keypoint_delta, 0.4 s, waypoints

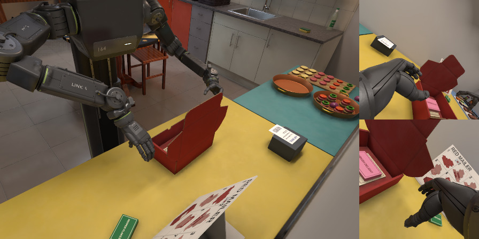R -85 577 567, 0 100 0, 87 0 -48, 74, tips 13 -4 105, 18 82 106, 4 83 106, -11 83 102, -23 83 88. L 191 559 932, -57 7 -82, -82 -1 57, 39, tips 12 -13 105, 18 -65 105, 4 -66 106, -10 -66 102, -23 -68 92. Base. Camera 718, 5 61 79, 100 -8 0

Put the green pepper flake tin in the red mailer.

R457533328487499481512499517t500499500i500500500m500500500r500500500l500500500 L500500500496500502503500496t500500500i500500500m500500500r500500500l500500500 B500500500
